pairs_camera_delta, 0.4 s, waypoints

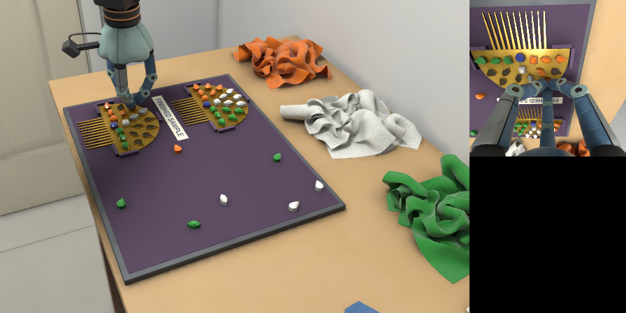R -189 -107 898, -4 77 63, 10 -63 77, 2, tips 0 -9 147, 8 5 147, -8 4 147. Base. Camera 1335, 3 -77 -63

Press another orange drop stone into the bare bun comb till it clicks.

position x=+0 y=+9 z=+7 grip=+1 thumb thumb_x=+0 thumb_y=+0 thumb_z=+0 index index_x=+1 index_y=+1 index_z=+0 middle middle_x=+0 middle_y=+0 middle_z=+0
